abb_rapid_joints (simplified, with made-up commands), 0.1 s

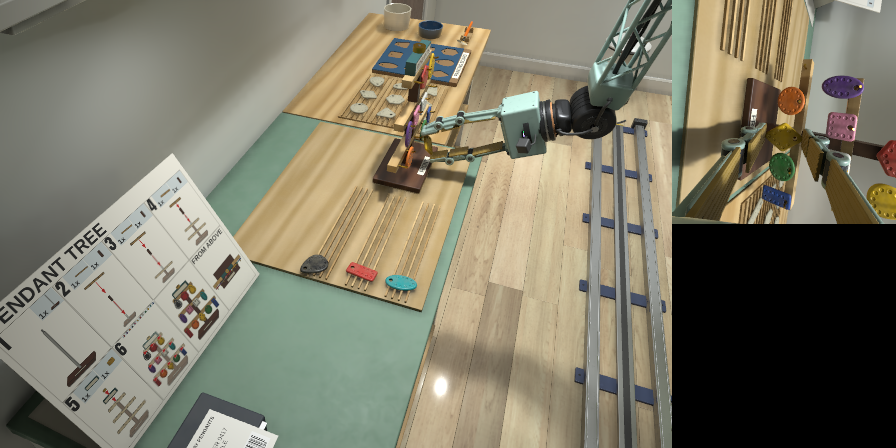R joints 41 53 115 117 61 -76, 848 -361 954, 88 27 -40, 39 8 92, 62. Torso joints 160. Base. Camera 479 644 1656, 40 -61 -68, -84 -55 0
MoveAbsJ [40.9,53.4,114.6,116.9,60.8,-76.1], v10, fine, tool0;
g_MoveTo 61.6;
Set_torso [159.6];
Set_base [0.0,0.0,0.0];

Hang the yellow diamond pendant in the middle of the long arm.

MoveAbsJ [40.5,53.9,114.1,117.7,61.1,-76.6], v60, fine, tool0;
g_MoveTo 56.4;
Set_base [0.0,-0.1,0.0];
